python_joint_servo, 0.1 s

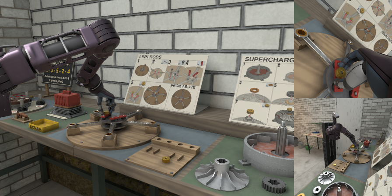R joints 112 22 -127 113 57 -59 106, 507 -32 90, -1 0 -100, 100 -2 -1, 27, tips 12 19 105, 20 59 105, 5 59 106, -8 34 50, -18 34 44. Torso joints 634. Base. Camera -120 -917 384, 69 69 -22, 70 -71 -1
arm.servo_j([1.954, 0.381, -2.224, 1.973, 0.990, -1.037, 1.851])
arm.gripper.move(0.027)
arm.move_thumb(0.012, 0.019, 0.105)
arm.move_index(0.020, 0.059, 0.105)
arm.move_middle(0.005, 0.059, 0.106)
arm.move_ring(-0.008, 0.034, 0.050)
arm.move_little(-0.018, 0.034, 0.044)
torso.move(0.634)
base.move(0.000, 0.000, 0.000)

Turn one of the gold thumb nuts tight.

arm.servo_j([1.927, 0.531, -2.213, 1.949, 0.995, -0.699, 1.272])
arm.gripper.move(0.028)
arm.move_index(0.020, 0.060, 0.105)
arm.move_middle(0.005, 0.060, 0.106)
arm.move_ring(-0.008, 0.033, 0.054)
arm.move_little(-0.018, 0.033, 0.047)
